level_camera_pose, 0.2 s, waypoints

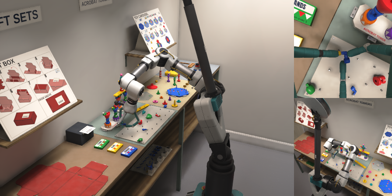R -143 968 1742, -29 94 17, 48 -1 88, 20, tips 0 -16 167, 15 8 167, -14 8 167. Camera 1002, 0 40 91, 100 0 0
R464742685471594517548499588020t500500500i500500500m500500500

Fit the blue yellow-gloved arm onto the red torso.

R462740688463590522564507576005t500502499i497498498m503499499
